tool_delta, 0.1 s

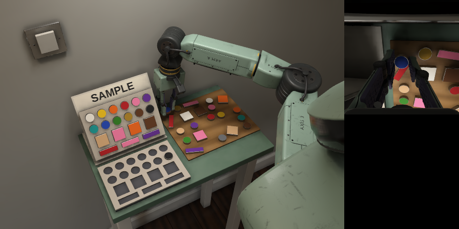R -29 782 801, -8 100 -4, 89 9 45, 25. Base. Camera 833, -1 72 70, 100 1 0

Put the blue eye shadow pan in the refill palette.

R462507492499500500494
